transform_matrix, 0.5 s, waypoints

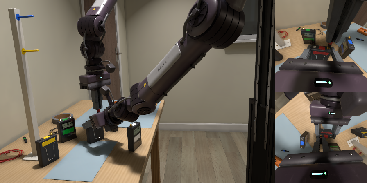R 486 -153 914, 1 0 -100, 66 75 0, 8. L 505 -141 854, 59 -70 -40, -76 -65 1, 65. Base. Camera 399 689 1145, -7 -97 -22, -99 9 -6
right matrix: -0.749 0.662 0.005 0.486 0.662 0.749 0.000 -0.153 -0.004 0.003 -1.000 0.914; gripper: 0.008
left matrix: 0.266 -0.763 0.589 0.505 -0.302 -0.647 -0.700 -0.141 0.915 0.009 -0.403 0.854; gripper: 0.065
base: 0.000 0.000 0.000

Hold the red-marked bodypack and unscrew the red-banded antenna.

right matrix: -0.696 0.718 0.018 0.487 0.718 0.696 -0.012 -0.157 -0.021 0.004 -1.000 0.939; gripper: 0.000
left matrix: 0.266 -0.763 0.589 0.506 -0.311 -0.646 -0.697 -0.140 0.912 0.002 -0.409 0.853; gripper: 0.095
